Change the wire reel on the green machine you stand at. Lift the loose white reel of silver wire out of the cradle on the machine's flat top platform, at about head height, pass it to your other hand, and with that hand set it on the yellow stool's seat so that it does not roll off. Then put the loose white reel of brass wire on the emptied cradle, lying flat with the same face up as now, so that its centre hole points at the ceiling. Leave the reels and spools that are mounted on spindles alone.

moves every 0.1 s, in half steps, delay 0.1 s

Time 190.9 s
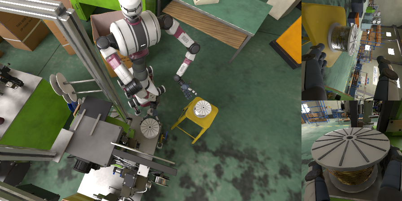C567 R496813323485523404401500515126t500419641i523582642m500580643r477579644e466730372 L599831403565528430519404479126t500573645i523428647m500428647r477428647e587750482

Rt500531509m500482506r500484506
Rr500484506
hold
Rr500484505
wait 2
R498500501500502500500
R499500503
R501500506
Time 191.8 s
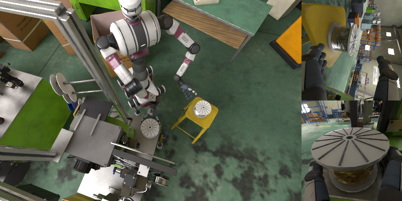C567 R496813323485523404401500515126t500421642i523579643m500578644r477577645e466730372 L599831403565528430519404479126t500573645i523428647m500428647r477428647e587750482

R501500508
R503500512
R503500516
R504500518
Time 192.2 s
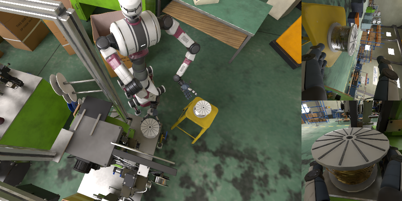C567 R496813323485523404401500516126t500421643i523579643m500578644r477577645e467730373 L599831403565528430519404479126t500573645i523428647m500428647r477428647e587750482

R504500520
R507500521
R508500523
R508500523
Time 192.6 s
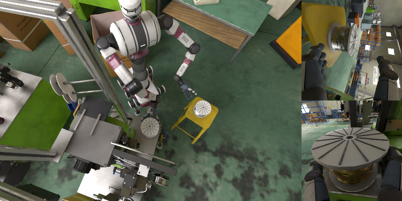C567 R496813325484523404401500516126t500421643i523579643m500578644r477577645e467730373 L599831403565528430519404479126t500573645i523428647m500428647r477428647e587750482

R509500525
R509500525
R509500525
R509500525
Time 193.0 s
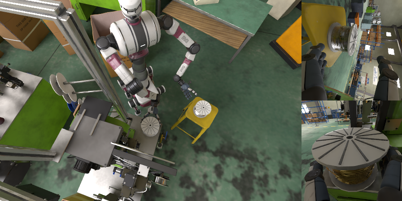C567 R497813327484522404401500516126t500421643i523579643m500578644r477577645e468731374 L599831403565528430519404479126t500573645i523428647m500428647r477428647e587750482

R509500525
R507500525
R507500525
R509500525
